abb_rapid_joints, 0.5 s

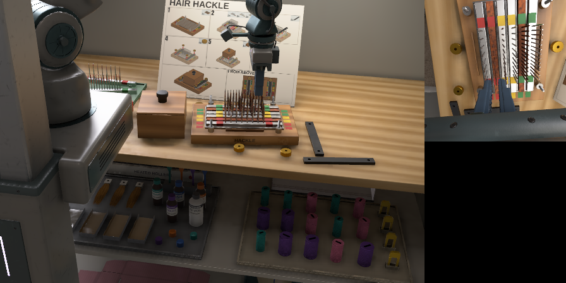R joints 36 46 -15 99 18 37 21, 428 -386 132, 0 0 -100, 99 16 0, 10. Torso joints 585. Base. Camera -883 -465 716, 86 13 -49, 16 -99 2
MoveAbsJ [35.6,46.2,-14.8,98.8,17.6,37.1,20.6], vmax, fine, tool0;
g_MoveTo 9.9;
Set_torso [585.0];
Set_base [0.0,0.0,0.0];

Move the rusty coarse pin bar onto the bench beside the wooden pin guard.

MoveAbsJ [35.2,46.0,-14.8,99.0,17.6,37.3,20.9], vmax, fine, tool0;
